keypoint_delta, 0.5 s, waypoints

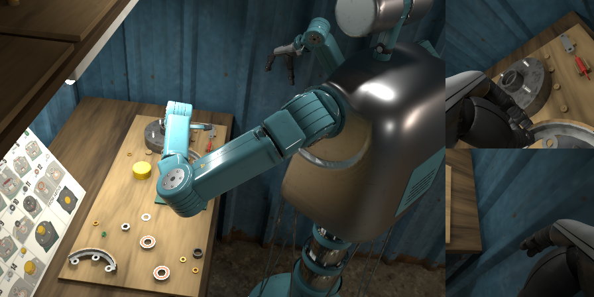R 253 709 1299, 0 100 0, -65 0 76, 96, tips 15 -12 123, 21 106 124, 4 106 125. L -84 841 1033, 0 100 0, 25 0 -97, 0, tips 14 -38 124, 20 -52 126, 3 -53 125. Base. Camera 962, 5 63 77, 100 -7 0

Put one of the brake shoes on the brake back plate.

R500500500 L514518491501499499501499499t505473488i499518492m502508496 B500500500
